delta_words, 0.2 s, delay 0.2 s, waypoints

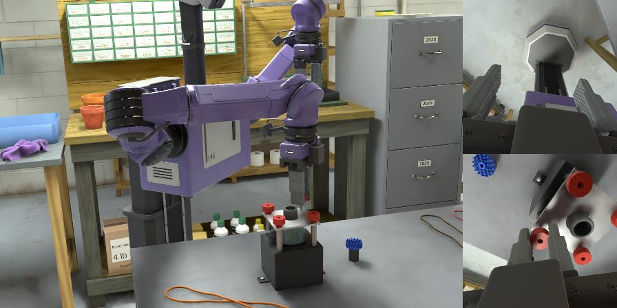R 130 389 1079, 0 100 0, -54 0 -84, 23. L 206 228 1512, 0 100 0, -51 0 -86, 94. Base. Camera 550, -1 26 97, 100 4 0

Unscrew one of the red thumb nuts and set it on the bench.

R right 29 down 9 away 50 cw 15 close 23 L away 1 B500500500
